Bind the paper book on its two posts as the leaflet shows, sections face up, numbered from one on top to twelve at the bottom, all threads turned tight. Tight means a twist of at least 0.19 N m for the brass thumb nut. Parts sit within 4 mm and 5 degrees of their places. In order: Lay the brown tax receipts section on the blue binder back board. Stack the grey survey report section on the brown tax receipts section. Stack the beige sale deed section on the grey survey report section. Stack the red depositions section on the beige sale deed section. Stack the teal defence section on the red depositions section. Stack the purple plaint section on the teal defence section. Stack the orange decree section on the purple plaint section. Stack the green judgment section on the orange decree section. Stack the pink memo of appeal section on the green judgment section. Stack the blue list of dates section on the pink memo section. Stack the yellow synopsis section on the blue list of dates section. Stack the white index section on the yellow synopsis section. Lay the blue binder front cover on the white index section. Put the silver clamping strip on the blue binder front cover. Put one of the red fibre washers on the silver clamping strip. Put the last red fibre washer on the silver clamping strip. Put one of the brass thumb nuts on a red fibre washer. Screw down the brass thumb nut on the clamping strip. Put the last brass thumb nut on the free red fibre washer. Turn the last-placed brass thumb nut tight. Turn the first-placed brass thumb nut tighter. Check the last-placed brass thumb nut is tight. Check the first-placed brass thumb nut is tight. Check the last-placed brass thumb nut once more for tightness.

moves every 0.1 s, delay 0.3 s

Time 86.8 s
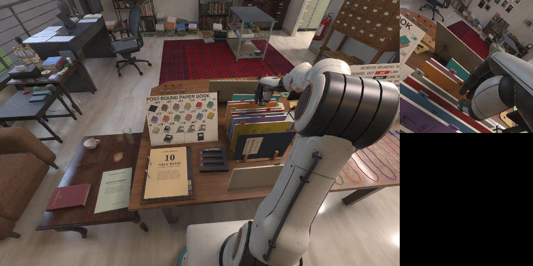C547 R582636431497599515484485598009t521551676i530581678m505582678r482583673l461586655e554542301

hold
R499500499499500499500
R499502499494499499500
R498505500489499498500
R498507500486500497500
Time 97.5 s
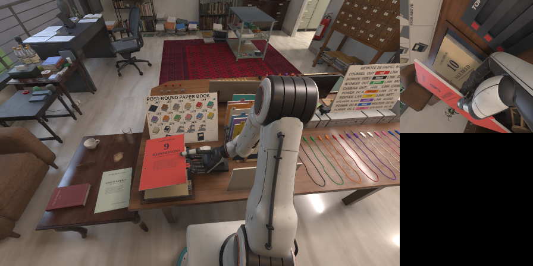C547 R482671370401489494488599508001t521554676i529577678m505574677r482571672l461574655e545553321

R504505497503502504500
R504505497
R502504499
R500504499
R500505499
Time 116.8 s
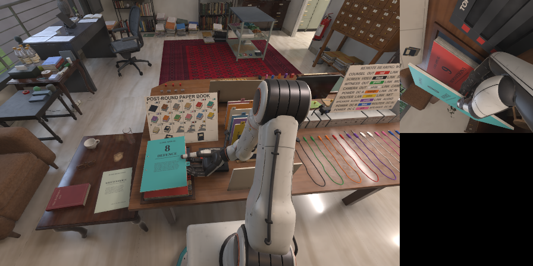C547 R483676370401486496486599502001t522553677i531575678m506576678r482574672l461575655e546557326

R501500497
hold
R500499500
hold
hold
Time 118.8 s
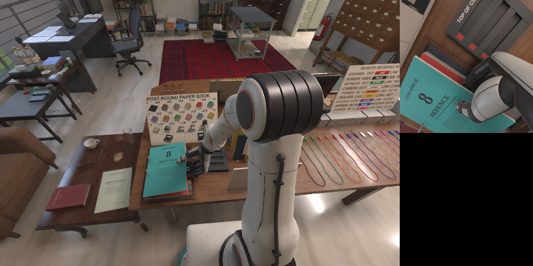C547 R480686369415553498553584508017t522547677i530587678m506584678r482587673l461586655e531541303

R508497501501500489500l501502500
R520498502l501500500
R526499502i500499500l500498500
R526495503500499500500i500501500
R521481505501494496500t500504499i500499500m500499500l500497500
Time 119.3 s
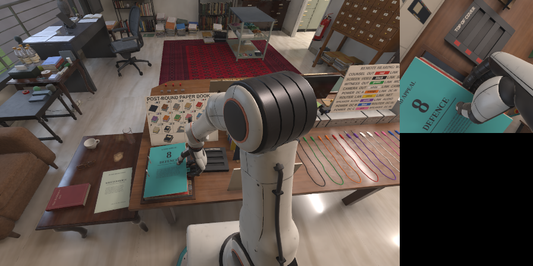C547 R482687369433574499574567510022t522545677i530589678m506588678r482589673l461595655e525539298

R517466508501488492500t500508498i500497499m500498499r500499500
R519455512502483489500t501511497i500495499m500497499r500498500
R523452515503480488500t500498501i500500501m500499500
R528451517504479487500t500496501i500502500l499499500
R532453518504479487500t499500500i500499500m500499500r500499500l499498500
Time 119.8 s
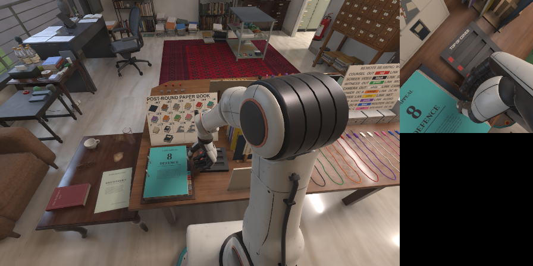C547 R494677372439579492576561520015t522551675i530587677m506587677r482589673l461591655e530537293

R535457520505479488500t500498500i500499500m500501500
R538460521507478489500t500502500i500498500m500499500r500499500l500498500
R542466521508479489500t500496501i500502500m500501500r500499500
R544469522509479489500t500502500i500499500m500499500r500499500
R545472522509479490500t500499501r500499500
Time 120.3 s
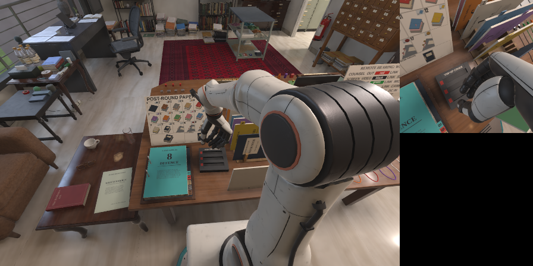C547 R512652382464591480574541554015t522550675i530586678m506586677r482587673l461589655e534534283

R546473522510479491500t500501500i500499500r500499500l500499500
R547474521511479492500t501508498i500497499m500498499r500499500
R548475521512480493500t500499500i500501500m500501500
R546479520512481494500t500504499i500498500m500499500
R542483519512482495500t500508498i500496499m500498500
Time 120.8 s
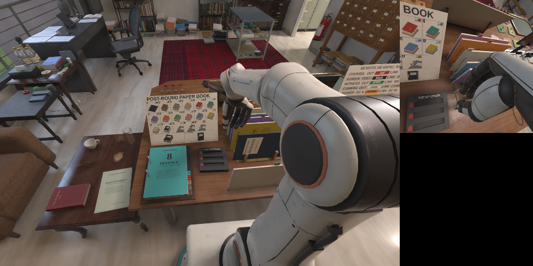C547 R538637394488598486550518585014t522550676i530585677m506585677r482585673l461588655e537533276

R538487517511485496500t501512496i500494498m500497499
R533491514509488498500t499494502i500502501m500500501
R530496513508489498500i500503502m500501501
R528500513508489498500
R526504512508490499500
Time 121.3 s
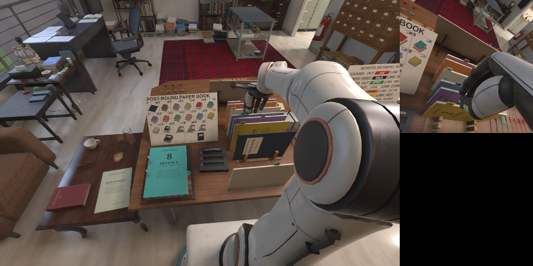C547 R561628405499600503520497598000t523561673i530580676m506583677r482585673l461588655e539532273

R525507512508491500500
R524508512507491500500
R523512511507490500500
R522516511508490500500
R517514509507492500500
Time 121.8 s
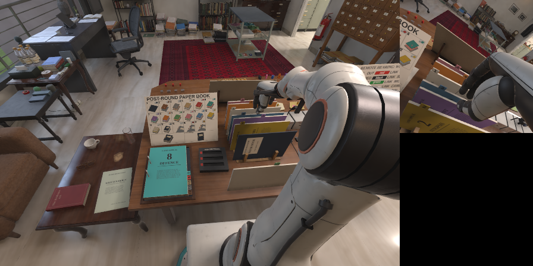C547 R575630413499599516499484599012t521550677i530583678m506584678r482585673l461588655e544534280

R510509505504495500500
R504504502502498500500
hold
hold
hold
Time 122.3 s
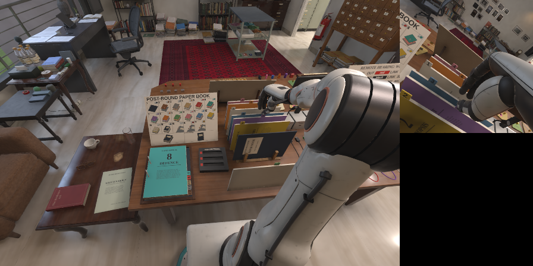C547 R584636418496597524485475596012t521550677i530583678m506584678r482585673l461588655e551537290

R499509498
R499519497499499500500
R499522498
R500517499
R500513499
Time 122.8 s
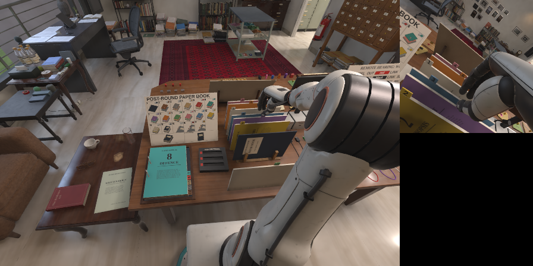C547 R584639418496597524485475596012t521550677i530583678m506584678r482585673l461588655e552537291

R500511498
R499511498
R499510499
R500506500m500502501
Rm500504502
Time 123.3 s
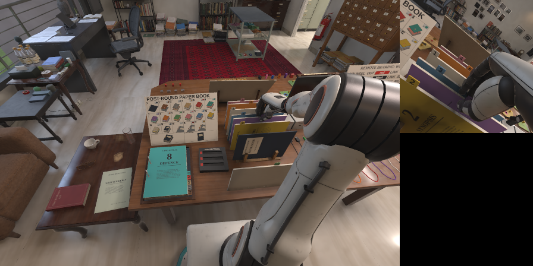C547 R584648417496597524484476596012t521550677i530583678m506582677r482585673l461588655e554539294

R500504499t500505500i500495500m500499502r500495500l500496500
hold
Rt500505500i500494500m500498502r500495500l500496500
Rt501500500i500494500m500503501r500495500l500496500
Rt501506498i500497499m500501500r500494500l500493500
